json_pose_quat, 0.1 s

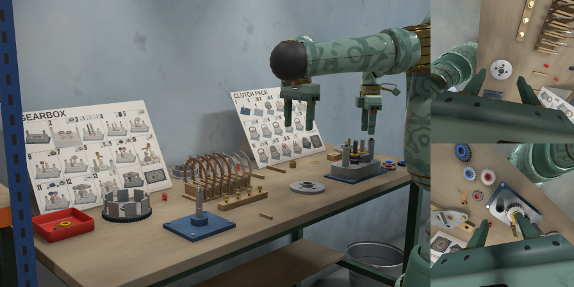R 378 -123 152, 0 1 -100, -76 65 1, 60. L 377 267 217, 1 0 -100, 100 -2 1, 67. Base. Camera -477 1364 466, 72 -65 -22, -67 -74 0
{"right": {"position": [0.378, -0.123, 0.152], "rotation": [0.001, -0.416, 0.909, 0.006], "gripper": 0.060}, "left": {"position": [0.377, 0.267, 0.217], "rotation": [0.002, 0.713, 0.701, 0.003], "gripper": 0.067}, "base": [0.000, 0.000, 0.000]}

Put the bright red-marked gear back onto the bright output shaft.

{"right": {"position": [0.354, -0.172, 0.139], "rotation": [-0.005, -0.552, 0.834, 0.004]}}
